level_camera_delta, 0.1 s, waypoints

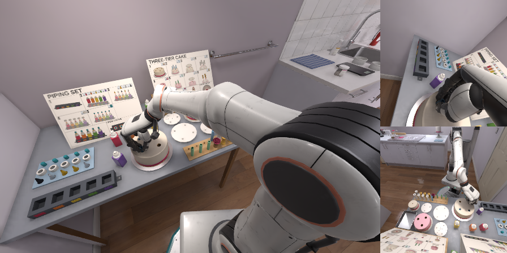R -220 532 387, -2 100 1, -100 -2 9, 4, tips 22 52 176, 34 75 178, 9 80 177, -14 61 79, -32 59 72. Base. Camera 1459, 0 72 70, 100 0 0

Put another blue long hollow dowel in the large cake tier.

R501505500500500500496t501510497i499495498m500495498r500500500l501499502 B501500500
